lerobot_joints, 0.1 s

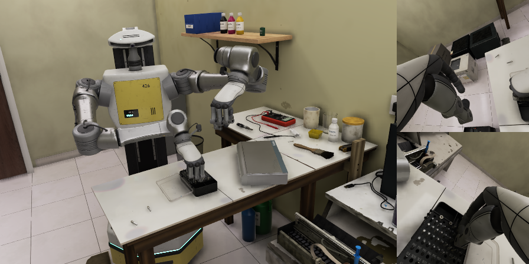R joints 76 13 -72 95 38 -85 80, 626 178 44, 1 1 -100, 97 26 1, 0, tips 19 46 121, 20 55 123, 7 47 69, -11 45 61. L joints 78 62 -44 88 98 -79 -7, 720 260 274, 0 0 -100, -63 78 0, 5, tips 17 -35 123, 18 -66 124, 7 -47 80, -11 -44 71. Torso joints 525. Base. Camera 1688 17 649, -92 15 -36, 19 98 -6
{"right_j1.pos": 75.9, "right_j2.pos": 12.8, "right_j3.pos": -71.8, "right_j4.pos": 94.6, "right_j5.pos": 38.2, "right_j6.pos": -85.2, "right_j7.pos": 80.2, "right_grip.pos": 0, "right_thumb_x.pos": 19.0, "right_thumb_y.pos": 46.0, "right_thumb_z.pos": 120.7, "right_index_x.pos": 20.1, "right_index_y.pos": 55.4, "right_index_z.pos": 122.6, "right_middle_x.pos": 6.9, "right_middle_y.pos": 47.4, "right_middle_z.pos": 69.0, "right_ring_x.pos": -10.7, "right_ring_y.pos": 44.9, "right_ring_z.pos": 61.1, "left_j1.pos": 78.4, "left_j2.pos": 62.1, "left_j3.pos": -44.4, "left_j4.pos": 87.6, "left_j5.pos": 97.8, "left_j6.pos": -78.7, "left_j7.pos": -7.2, "left_grip.pos": 5, "left_thumb_x.pos": 17.1, "left_thumb_y.pos": -35.2, "left_thumb_z.pos": 122.8, "left_index_x.pos": 18.3, "left_index_y.pos": -66.2, "left_index_z.pos": 124.1, "left_middle_x.pos": 6.7, "left_middle_y.pos": -46.7, "left_middle_z.pos": 79.5, "left_ring_x.pos": -10.9, "left_ring_y.pos": -43.6, "left_ring_z.pos": 71.1, "t1.pos": 524.5, "forward.pos": 0.0, "left.pos": 0.0, "turn_left.pos": 0.0}

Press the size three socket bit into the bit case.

{"right_j1.pos": 75.5, "right_j2.pos": 12.5, "right_j3.pos": -72.4, "right_j4.pos": 94.1, "right_j5.pos": 38.0, "right_j6.pos": -84.9, "right_j7.pos": 80.2, "right_grip.pos": 0, "right_thumb_x.pos": 22.1, "right_thumb_y.pos": 73.1, "right_thumb_z.pos": 105.8, "right_index_x.pos": 25.5, "right_index_y.pos": 29.8, "right_index_z.pos": 104.0, "right_middle_x.pos": 6.9, "right_middle_y.pos": 48.1, "right_middle_z.pos": 68.0, "right_ring_x.pos": -10.7, "right_ring_y.pos": 46.9, "right_ring_z.pos": 60.1, "left_j1.pos": 78.5, "left_j2.pos": 62.0, "left_j3.pos": -44.4, "left_j4.pos": 87.4, "left_j5.pos": 97.8, "left_j6.pos": -78.8, "left_j7.pos": -7.4, "left_grip.pos": 5, "left_thumb_x.pos": 17.5, "left_thumb_y.pos": -35.0, "left_thumb_z.pos": 122.8, "left_index_x.pos": 18.2, "left_index_y.pos": -66.4, "left_index_z.pos": 124.0, "left_middle_x.pos": 6.6, "left_middle_y.pos": -46.9, "left_middle_z.pos": 79.9, "left_ring_x.pos": -10.9, "left_ring_y.pos": -43.6, "left_ring_z.pos": 71.2, "t1.pos": 523.9, "forward.pos": -0.1, "left.pos": 0.0, "turn_left.pos": 0.0}
